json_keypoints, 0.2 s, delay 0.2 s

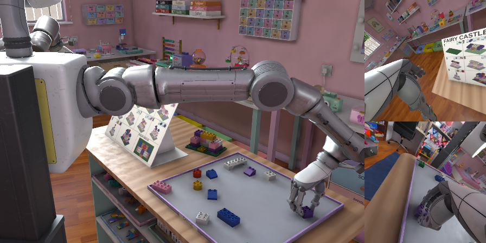R 148 -778 28, 0 0 -100, -36 93 0, 26, tips 15 28 134, 25 70 135, 7 70 135, -11 43 70. L 552 107 315, 0 0 -100, -100 0 0, 104, tips 9 10 133, 25 -112 135, 6 -113 135, -11 -113 131. Base. Camera -726 -490 634, 93 10 -36, 10 -99 0
{"right": {"points": [148.1, -778.1, 147.7, 156.7, -799.9, 27.8, 139.8, -756.8, 27.7], "thumb": [14.8, 27.7, 134.2], "index": [25.3, 70.0, 135.4], "middle": [6.7, 70.4, 135.0], "ring": [-10.6, 43.5, 69.6]}, "left": {"points": [552.2, 106.5, 435.1, 490.1, 106.7, 315.3, 613.8, 106.8, 315.0], "thumb": [8.8, 9.9, 133.1], "index": [24.9, -112.4, 134.9], "middle": [6.5, -112.6, 135.3], "ring": [-11.3, -113.2, 131.3]}, "base": [0.0, 0.0, 0.000]}

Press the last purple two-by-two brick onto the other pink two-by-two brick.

{"right": {"points": [147.9, -777.9, 166.1, 153.5, -792.3, 46.1, 142.5, -764.0, 46.0], "thumb": [19.8, 71.6, 114.2], "index": [22.1, 47.0, 126.4], "middle": [5.7, 50.9, 125.4], "ring": [-10.6, 43.5, 65.7]}, "left": {"points": [552.3, 106.6, 435.2, 490.0, 106.7, 315.4, 613.7, 106.8, 315.0]}}
